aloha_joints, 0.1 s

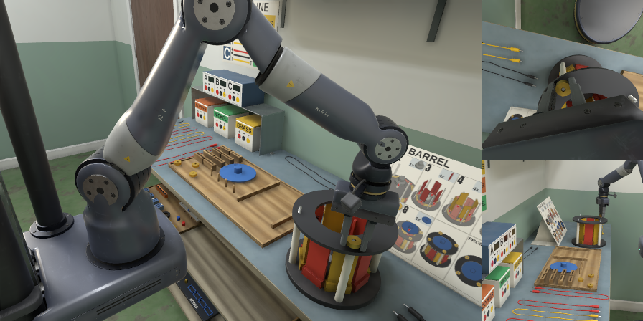R joints 43 39 81 0 61 108, 413 -331 191, 0 0 -100, -48 88 0, 27. Torso joints 569. Base. Camera -73 -557 605, 56 70 -45, 79 -61 4
[0.752, 0.679, 1.405, 0.000, 1.057, 1.894, 0.24, 0.569, 0.000, 0.000, 0.000]

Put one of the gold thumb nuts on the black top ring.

[0.750, 0.676, 1.413, 0.000, 1.053, 2.404, 0.00, 0.569, 0.000, 0.000, 0.000]
